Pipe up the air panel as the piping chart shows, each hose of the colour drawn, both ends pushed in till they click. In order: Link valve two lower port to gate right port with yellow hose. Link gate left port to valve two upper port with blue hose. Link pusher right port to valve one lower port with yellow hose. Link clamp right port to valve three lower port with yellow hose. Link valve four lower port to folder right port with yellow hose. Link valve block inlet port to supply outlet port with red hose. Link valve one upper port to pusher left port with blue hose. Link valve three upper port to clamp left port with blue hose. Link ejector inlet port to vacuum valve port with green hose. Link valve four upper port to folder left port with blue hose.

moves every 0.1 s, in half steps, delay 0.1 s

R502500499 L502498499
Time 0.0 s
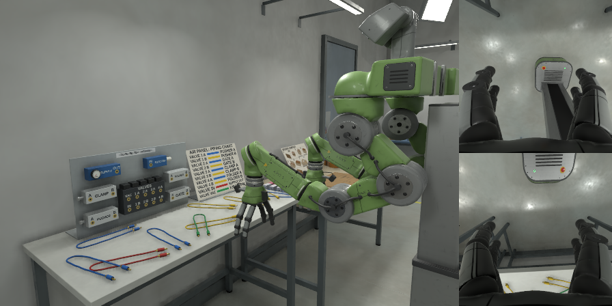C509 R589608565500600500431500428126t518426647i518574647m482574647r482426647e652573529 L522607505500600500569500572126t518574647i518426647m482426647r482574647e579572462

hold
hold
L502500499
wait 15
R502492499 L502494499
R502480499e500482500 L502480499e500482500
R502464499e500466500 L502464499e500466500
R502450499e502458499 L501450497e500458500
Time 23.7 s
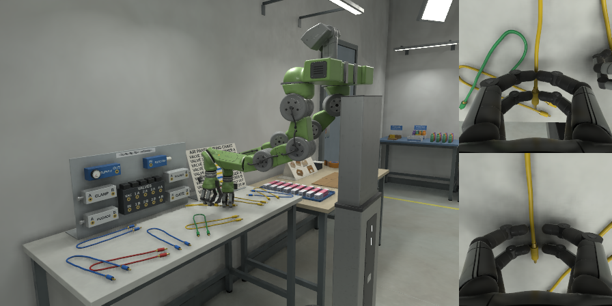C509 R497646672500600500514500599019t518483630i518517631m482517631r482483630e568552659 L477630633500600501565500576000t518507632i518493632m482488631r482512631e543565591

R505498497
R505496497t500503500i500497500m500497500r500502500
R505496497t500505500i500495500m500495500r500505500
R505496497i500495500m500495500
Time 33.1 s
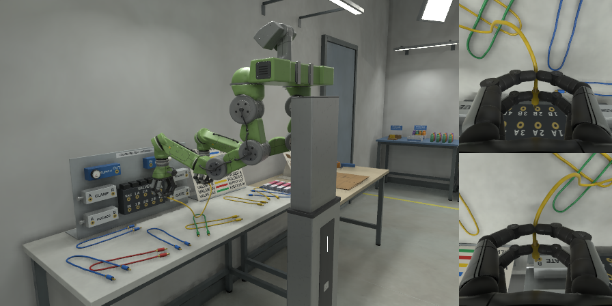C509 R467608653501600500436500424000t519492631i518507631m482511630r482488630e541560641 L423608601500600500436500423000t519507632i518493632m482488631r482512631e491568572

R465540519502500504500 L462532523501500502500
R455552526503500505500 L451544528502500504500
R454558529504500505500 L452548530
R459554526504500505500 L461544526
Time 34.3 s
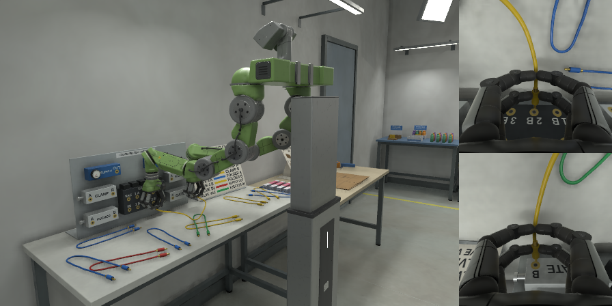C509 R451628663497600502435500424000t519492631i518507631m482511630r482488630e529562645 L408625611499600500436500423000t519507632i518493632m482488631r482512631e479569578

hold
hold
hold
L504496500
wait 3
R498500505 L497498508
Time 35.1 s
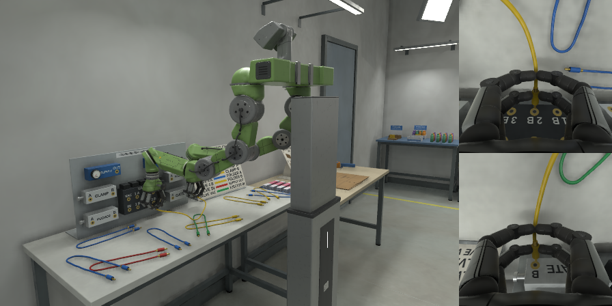C509 R451628663497600502435500424000t519492631i518507631m482511630r482488630e529562645 L408625611499600501436500423000t519507632i518493632m482488631r482512631e479569578

R493500512 L491498513
R492498515 L489498514
R493498512 L490498512503500501500
R495498507501500502500 L495496507504502503500
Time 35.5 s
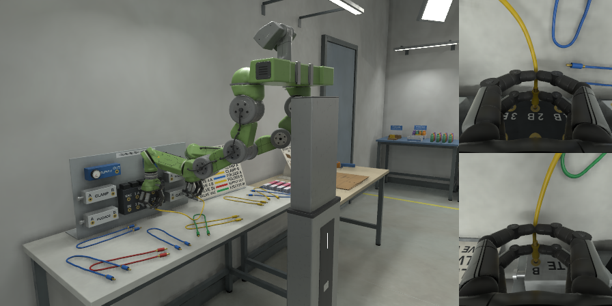C509 R449629665497600502435500424000t519492631i518507631m482511630r482488630e527561647 L406625613499600501436500423000t519507632i518493632m482489631r482512631e476568579

R497494504502500504500 L498494505504500505500
R498494505 L496494506503500505500
R493494508501500502500m500471476 L494492510
R488494512 L489490514
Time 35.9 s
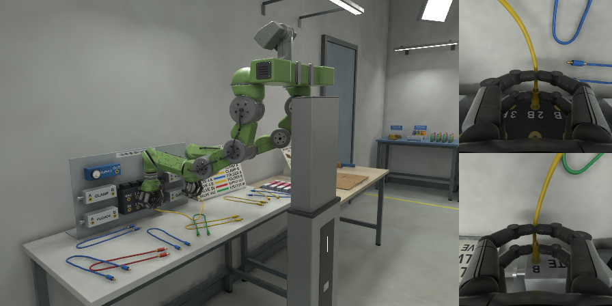C509 R448629666496600503436500424000t519492631i518507631m482511630r482488630e526560647 L405625614497600502435500424000t519507632i518493632m482489631r482512631e477568579

R484492517 L484490517r500468473
R482488518 L482488518
R478488519 L479486521504500503500
R478488519 L479488521m500531473
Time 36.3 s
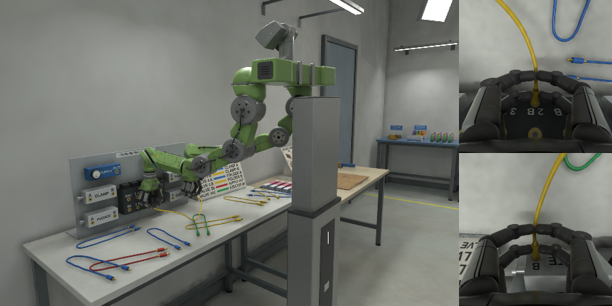C509 R447628667497600503436500424000t519492631i518507631m482511630r482488630e523558648 L404625615497600502435500424000t519507632i518493632m482489631r482512631e474566581

hold
hold
R486490513 L489490514t500476479
R495494507 L497492508
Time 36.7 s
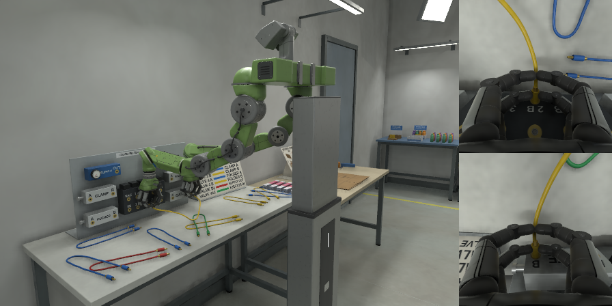C509 R447628667497600503436500424000t519492631i518507631m482511630r482488630e523558648 L403625615497600503435500424000t519507632i518493632m482489632r482512632e473566581

R501498502 L504496503
R503498501 L505498502m500531472r500468472
hold
L504496503
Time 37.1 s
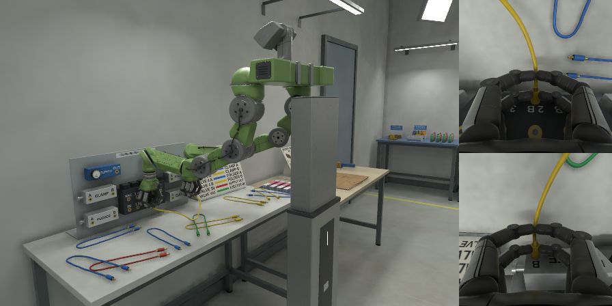C509 R447628667496600503435500424000t519492631i518507631m482511630r482488630e524559648 L403625615496600503436500424000t519507633i518493632m482489632r482512632e475567580

hold
L503498501 B500500500
hold
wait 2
L503498501
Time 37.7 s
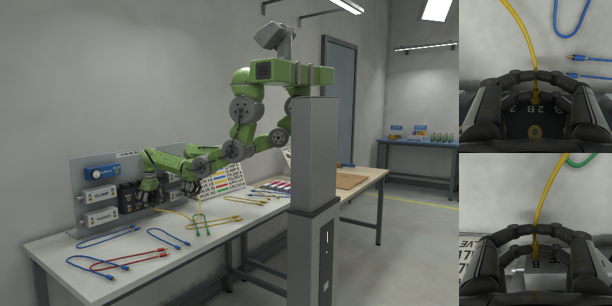C509 R447628667496600503435500424000t519492631i518507631m482511630r482488630e524559648 L403625615496600504436500424000t519507633i518493632m482489632r482512632e475568580

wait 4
R503498501t500519485i500472477m500474479r500527479 Lt500479481i500530473m500528476r500471476
Rt500508492i500486489m500486490r500515490 L504496500t500491490i500515487m500516488r500483488
R504498500t500496498i500503498m500500498r500501498 Lt500505496i500497496m500501497r500499497
Rt500492500i500509500m500505501r500496501 L504498500t500509498i500491498m500495499r500504499
Rt500492500i500510500m500506501r500495501 Lt500509499i500489499m500494499
R504496498i500509501m500506501r500495501 L504494500i500490501r500504500
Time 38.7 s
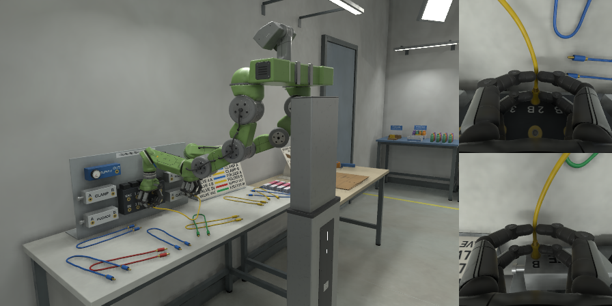C509 R447628667496600503435500424009t519487630i518511630m482513630r482486630e525559647 L403625615496600503435500424008t519513630i518489629m482487630r482514630e476568580

R509488496t500498500i500503500m500503500r500497500 L507486497t500502500i500496501m500498500r500502500
R514476491t500499500i500502500m500502500r500498500 L514476491t500501500i500498500m500498500r500502500
R523466482500506500500t500496500i500504500m500504500r500496500 L527466487500502500500t500504500i500496500m500496500r500505500
R533460473500514500500 L543462488499508498500
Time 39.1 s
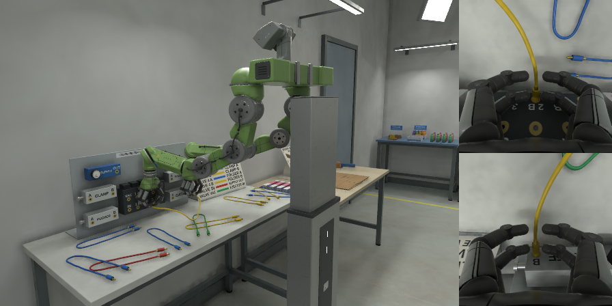C509 R448625666496600503435500424019t519483630i518517630m482517631r482482630e528560646 L405622614496600504435500424019t519517630i518482630m482483630r482517631e478568578

R546460462499538498500 L567466501499522498500
R555464453498560496500 L587476515496534497500m500498500
R559466451496574497500 L599482525496542495500
R558468450496580497500 L602484531496544495500
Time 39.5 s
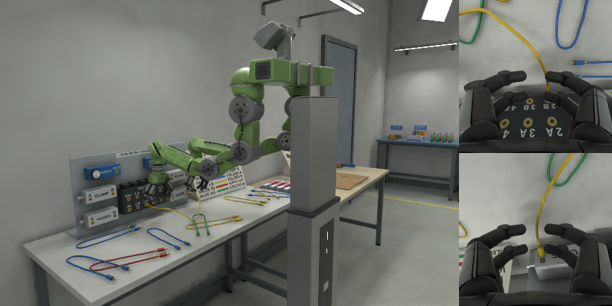C509 R456618659497600504418500443026t519479630i518521631m482521631r482479631e534561643 L417616615497600503425500434026t519521630i518479630m482480630r482521631e486569577

R556470451496582497500 L602486531496544495500
R556472451496580497500 L594488528496540495500
R556472451497580499500 L568492520498530496500
R556470451497578499500 L539496512498516496500
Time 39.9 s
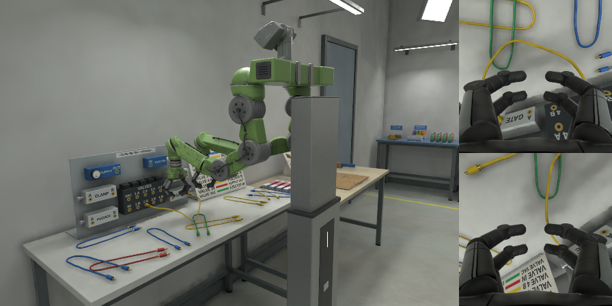C509 R468611649499600503400499497026t519479630i518521631m482521631r482479631e545559638 L437613621499600501409499460026t519521630i518479630m482479631r482521631e497571576

R556470451496578500500 L516498506499506498500
R554472451496578500500e547486486
R547476459497566499500e535500490
R534482470497548499500e522504494
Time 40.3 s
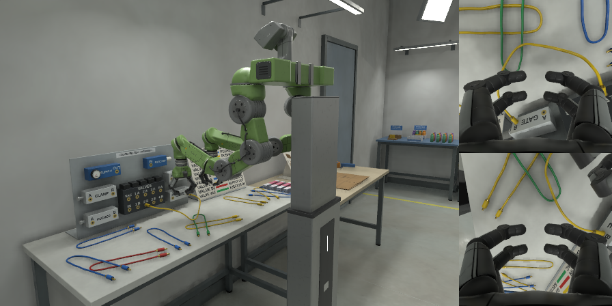C509 R479605638499600501414499552026t519479630i518521631m482521631r482479631e556556635 L442612622500600500406500466026t519521630i518479630m482479631r482521631e500570575

R519490484497526499500e510502497
R508498494e500500500
R502500499499502498500e496498500
R502500499e496498500
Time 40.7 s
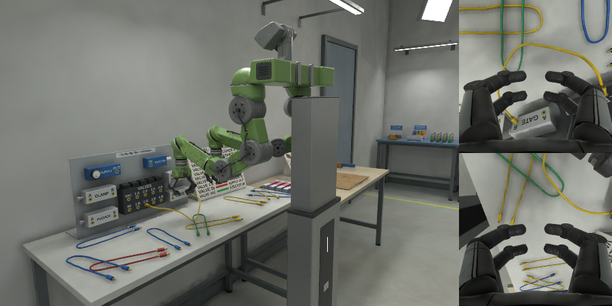C509 R484603634499600500428499569026t519479630i518521631m482521631r482479631e559556634 L442613622500600500406500466026t519521630i518479630m482479631r482521631e499571575

Re498500501
hold
hold
hold
B500504500
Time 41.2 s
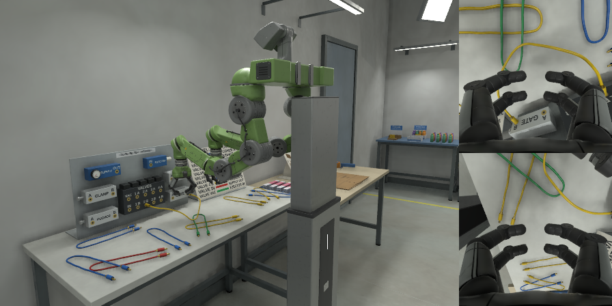C509 R484603634500600500428500570026t519479630i518521631m482521631r482479631e559556634 L442613622500600500406500466026t519521630i518479630m482479631r482521631e499571575

B500511500
B500520500
B500528500
B500536500
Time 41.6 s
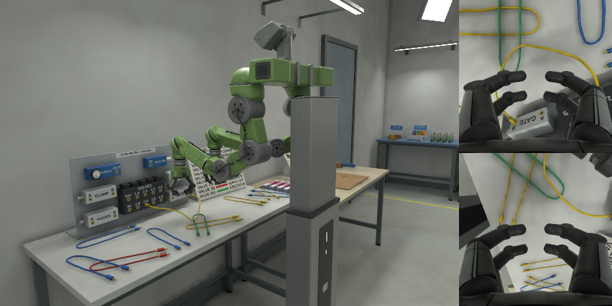C509 R481603631500600500428500570026t519479630i518521631m482521631r482479631e554556628 L439612619500600500406500466026t519521630i518479630m482479631r482521631e495571570

B500543499
B500549499
B500553500
B499557500
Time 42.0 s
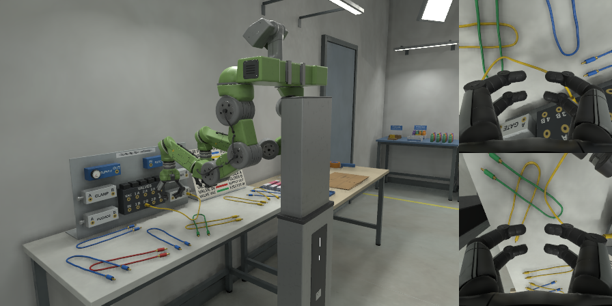C509 R470603618500600500428500570026t519479630i518521631m482521631r482479631e545556617 L428612606500600500406500467026t519521630i518479630m482479631r482521631e485571559

B499560500
B500561499
B500562499
B500561500
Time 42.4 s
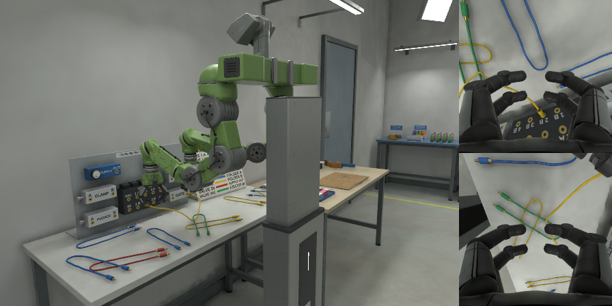C509 R452603596500600500428500570026t519479630i518521631m482521631r482479631e525556593 L410612584500600500406500467026t519521630i518479630m482479631r482521631e465571535

B500559500
B500556500
B499552499
B499547499
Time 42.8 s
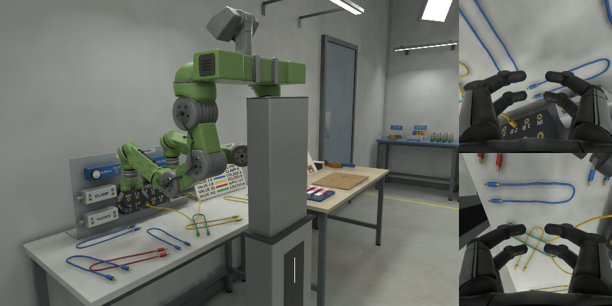C509 R437603579500600500428500570026t519479630i518521631m482521631r482479631e513556579 L395613567500600500406500467026t519521630i518479630m482479631r482521631e453571520

B500541500
B500534500
B500526500
B500518500
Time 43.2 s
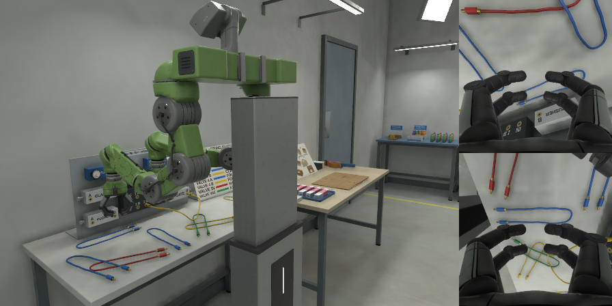C509 R425603564500600500429500570026t519479630i518521631m482521631r482479631e500556563 L383613552500600500406500467026t519521630i518479630m482479631r482521631e440571505

B500510500
hold
hold
hold
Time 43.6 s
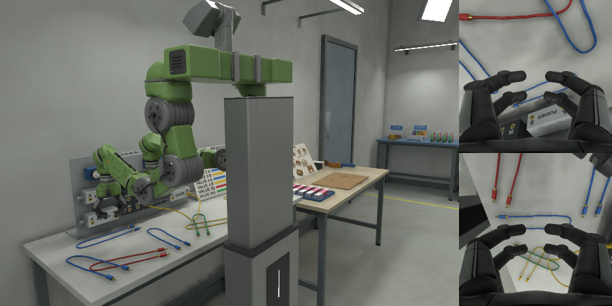C509 R423603562500600500429500570026t519479630i518521631m482521631r482479631e499556561 L381613550500600500406500467026t519521630i518479630m482479631r482521631e438571503

hold
hold
hold
hold
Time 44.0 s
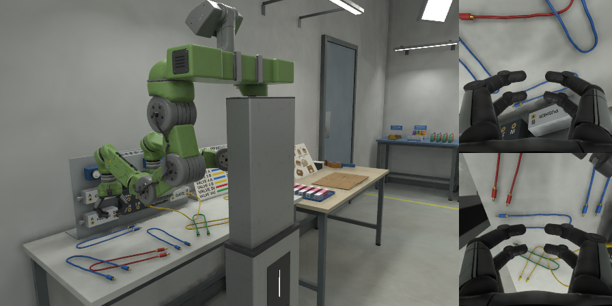C509 R423603562500600500429500570026t519479630i518521631m482521631r482479631e498556561 L381613550500600500406500467026t519521630i518479630m482479631r482521631e438571503

hold
hold
L498498492
R501500502 L494498483500498500500
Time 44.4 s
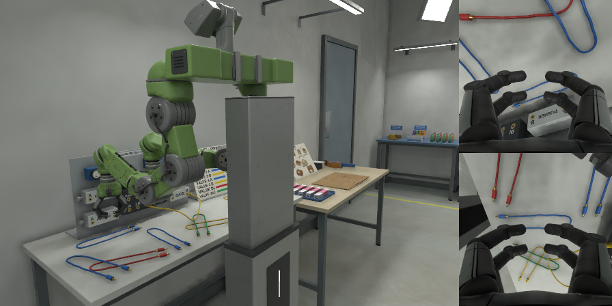C509 R423603562500600500429500570026t519479630i518521631m482521631r482479631e498556561 L381613550500600500406500467026t519521630i518479630m482479631r482521631e438571503

R492506506 L492500484
R482516513 L495500489
R466534526 L497498495
R449546538 L501498497
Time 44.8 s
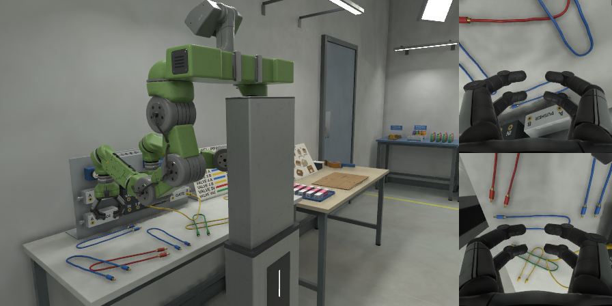C509 R421604563500600500429500570026t519479630i518521631m482521631r482479631e496557562 L379613547500600500406500466026t519521630i518479630m482479631r482521631e438571502

R440554545
R437556548
R439556548
R440554545500498504500
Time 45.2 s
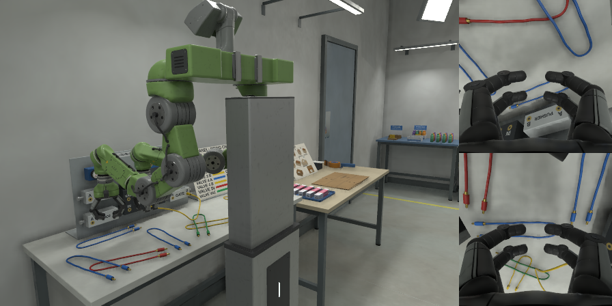C509 R408616572502600500429501570026t519479630i518521631m482521631r482479631e484560565 L379613547500600500406500466026t519521630i518479630m482479631r482521631e438571502

R440554545
R440552547
R451542537
R468528525
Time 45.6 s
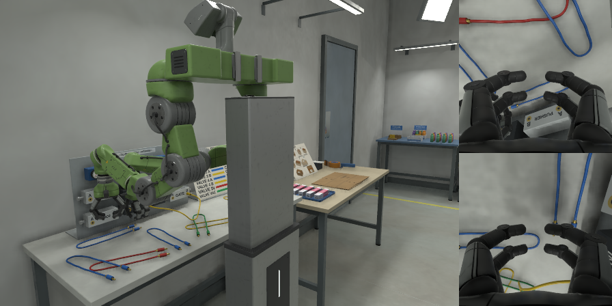C509 R394629583501600499428502570026t519479630i518521631m482521631r482479631e468558571 L379613547500600500406500466026t519521630i518479630m482479631r482521631e438571502

R486514511
hold
hold
R504498500
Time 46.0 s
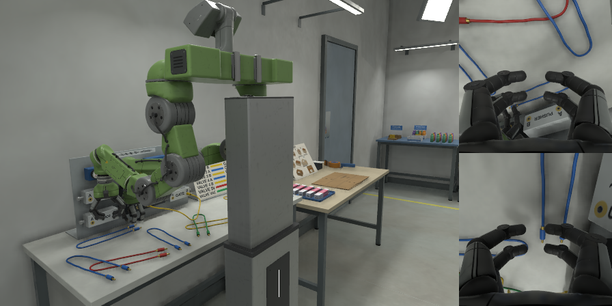C509 R390631585500600499428500569026t519479630i518521631m482521631r482479631e466558571 L379613547500600500406500466026t519521630i518479630m482479631r482521631e438571502

hold
hold
R500500500
R500500500 L500500500
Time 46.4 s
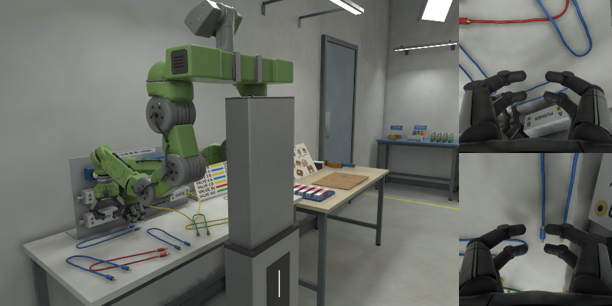C509 R390632585500600500428500569026t519479630i518521631m482521631r482479631e466558571 L379613547500600500406500466026t519521630i518479630m482479631r482521631e438571502

R502500499
hold
L504498500
hold
R501506502t500502500i500499500m500499500r500501500 L500498496
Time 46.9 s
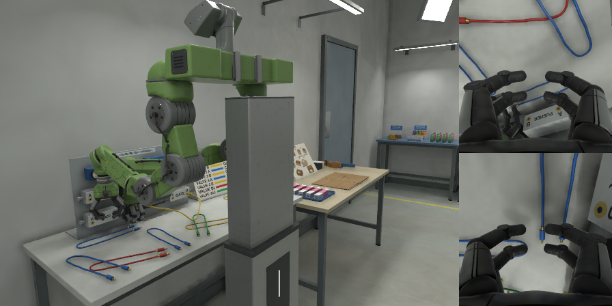C509 R390632585500600500428500569026t519479630i518521631m482521631r482479631e466558571 L379613547500600500406500466026t519521630i518479630m482479631r482521631e438571502

R499518503t500506498i500493497m500493497r500507497 L493498490498498501500
R495530504t500503500i500498500m500498500r500502500 L487498482
R493538508502502499500t500503499i500495498m500494498r500505498 L478498473501496502500
R493538508t500508497i500487494m500487494r500513494 L477498471501496502500
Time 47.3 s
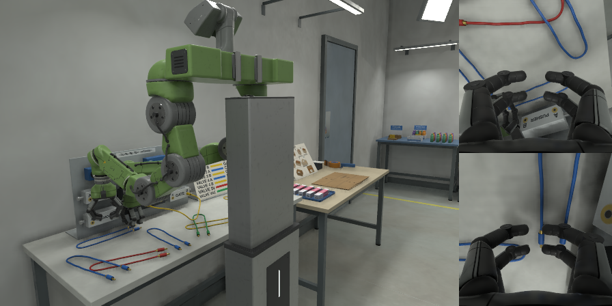C509 R389638586501600500429501570018t519483630i518517629m482517630r482483630e463558572 L376613543500600500407500464026t519521630i518479630m482479631r482521631e437571501

R495532507t500499500i500498499m500498499r500502499 L481498476500496500500
R497526504t500497502i500503502m500504502r500497502 L490498485
R499520503t500495503 L497498495
R503514501t500503502i500498503m500498503r500502503 L502498499
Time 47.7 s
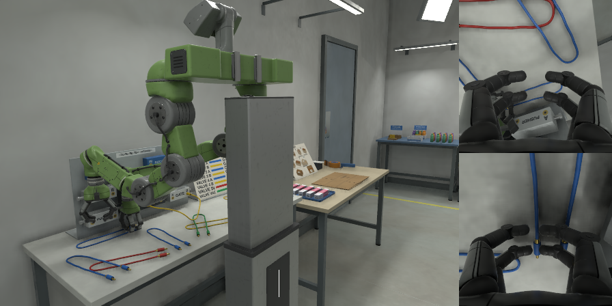C509 R387644587501600500429500570017t519483630i518516629m482516629r482484629e459557573 L373613540500600500407500463026t519521630i518479630m482479631r482521631e436571500

Rt500506500i500497501m500496501r500503501
Rt500507500i500496501r500504501
Rt500505500i500495500r500501500
Ri500495500m500500499r500500499
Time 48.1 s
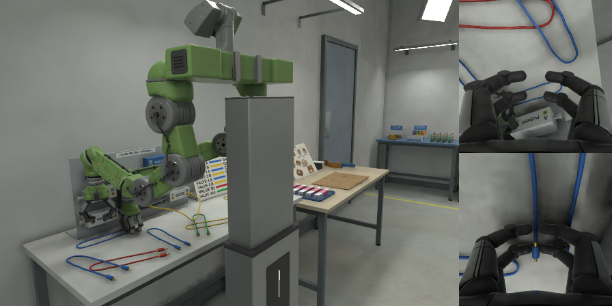C509 R387645587500600500429500570006t519490631i518512631m482513631r482486631e459557573 L373613540500600500407500463026t519521630i518479630m482479631r482521631e436571500

Rt500503500i500495500
Rt500504500i500495500
Ri500494500
Rt500505499i500494499
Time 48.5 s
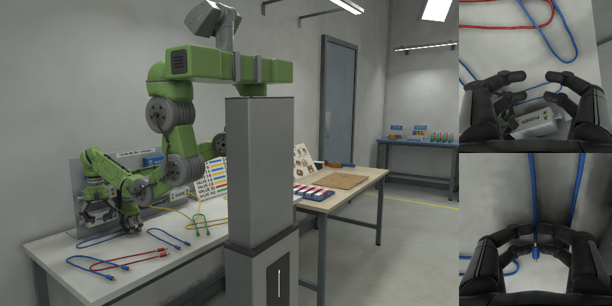C509 R387645587500600500429500570001t519492632i518509632m482514630r482486630e459557573 L373613540500600500407500463026t519521630i518479630m482479631r482521631e436571500

Rt500504496i500492495m500494497r500506497
R504500500t500513489i500480484m500481489r500519489
Rt500520482i500471473m500472479r500528479
Rt500522481i500469471m500471477r500529477
